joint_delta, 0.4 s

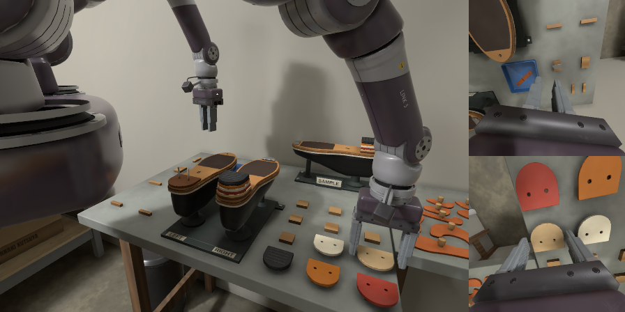R joints 9 69 21 54 1 36 -41, 550 -262 23, 0 1 -100, -53 85 1, 73. L joints 12 42 4 104 0 30 1, 463 275 189, -1 0 -100, -23 97 0, 24. Torso joints 803. Base. Camera 107 -452 359, 50 80 -32, 85 -53 -1

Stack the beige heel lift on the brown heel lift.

R500503500498500499500478 L500501500499500501500500
